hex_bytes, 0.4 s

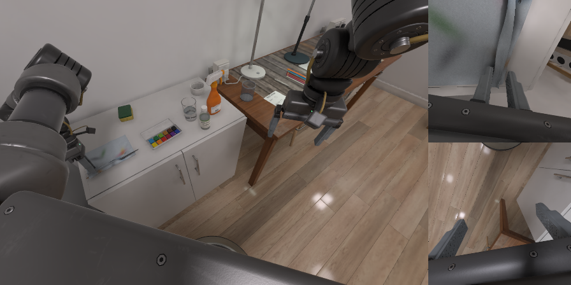R 213 331 275, 0 100 0, -97 0 24, 110. L -500 591 318, 27 91 -32, 59 -42 -69, 22. Base. Camera 618, 0 79 61, 100 0 0

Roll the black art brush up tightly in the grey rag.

8008008008008008000008886C26C69CD80C7FFCC2800800800
